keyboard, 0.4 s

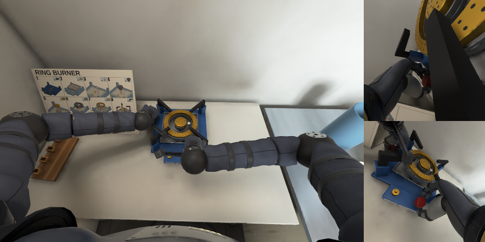R 30 607 269, 0 100 0, 12 0 99, 37, tips 15 21 124, 24 73 125, 6 73 125, -10 40 66, -22 39 60. L -168 655 469, -40 89 21, -45 1 -89, 24, tips 15 -26 124, 23 -66 125, 6 -65 125, -10 -40 64, -21 -39 57. Base. Head 6 54. Camera 673, 0 81 58, 100 0 0

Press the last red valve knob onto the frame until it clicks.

R> r42 w5 L> r11 s1 x15 middle 0 1 0 ring 0 0 -4 little -1 0 -3
